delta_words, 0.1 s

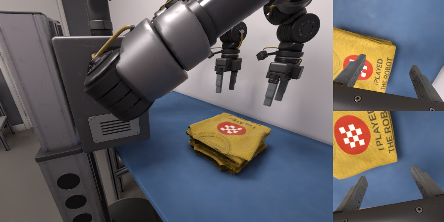R 353 184 502, -6 100 1, 79 4 61, 79. L 241 183 647, -2 100 -4, 80 4 60, 80. Base. Camera 382, -1 40 92, 100 2 0

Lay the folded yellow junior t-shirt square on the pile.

R left 2 up 18 near 5 tipright 1 open 7 L left 12 up 18 away 8 tipaway 1 cw 2 tipright 1 open 7 B500500500
